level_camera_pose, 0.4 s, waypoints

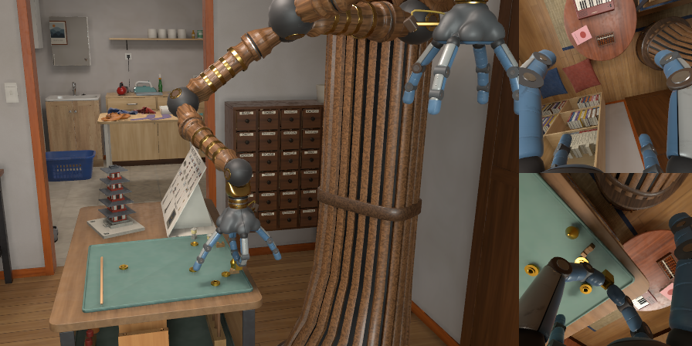R -60 657 1443, 0 100 -1, 32 0 -95, 13, tips 0 -15 163, 127 0 171, 0 17 163, -127 0 171. L 392 114 1006, 0 100 0, -72 0 70, 195, tips 0 110 179, 110 0 179, 0 -110 179, -110 0 179. Base. Camera 721, 0 25 97, 100 -1 0
R485664611500600499532500405013t500500500i500500500m500500500r500500500 L598529501500600500428500570195t500500500i500500500m500500500r500500500 B500500500

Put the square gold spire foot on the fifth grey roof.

R485663611500600500532500405000t500506496i490500505m500491494r507500504
